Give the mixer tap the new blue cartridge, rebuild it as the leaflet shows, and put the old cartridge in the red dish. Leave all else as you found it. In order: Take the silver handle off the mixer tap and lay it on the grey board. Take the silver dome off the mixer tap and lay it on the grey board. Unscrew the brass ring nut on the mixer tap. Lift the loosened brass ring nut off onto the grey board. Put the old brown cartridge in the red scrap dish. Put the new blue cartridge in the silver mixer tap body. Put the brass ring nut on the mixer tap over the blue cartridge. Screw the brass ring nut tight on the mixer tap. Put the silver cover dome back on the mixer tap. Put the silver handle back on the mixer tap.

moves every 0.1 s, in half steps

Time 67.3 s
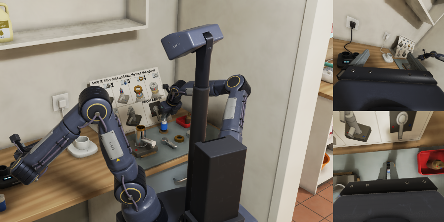C525 R504731725471588538579500561008e583659658 L390685579489507599591460513110e452626530

R494410485
R482408466
R470422446
R458440429
R451456418
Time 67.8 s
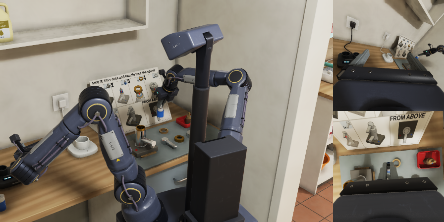C525 R498709714471588538579500561008e581649650 L390685579489507599591460513110e452626530

R450466415
R449468413
R449468411
R452470414
R457478423
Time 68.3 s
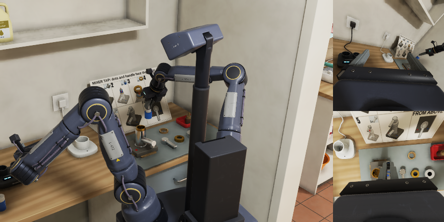C525 R484700690471588538579499561008e575641643 L390685579489507599591460513110e452626530

R461488432
R474510453
R486528473
R497532488
R501524496
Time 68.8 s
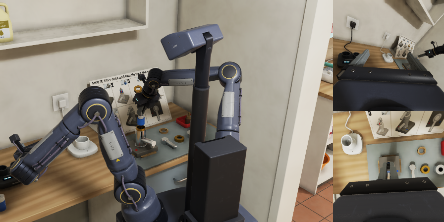C525 R477704679471588538579500561008e570640643 L390685579489507599591460513110e452626530

R503512497
hold
R502498499
hold
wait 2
R502500499
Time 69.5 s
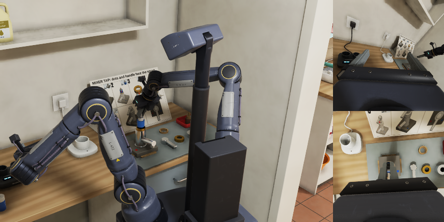C525 R477706679471588538579500561008e570640643 L390685579489507599591460513110e452626530

R502506499
R504510499
R504510499
R502510499
R502510499e500508508
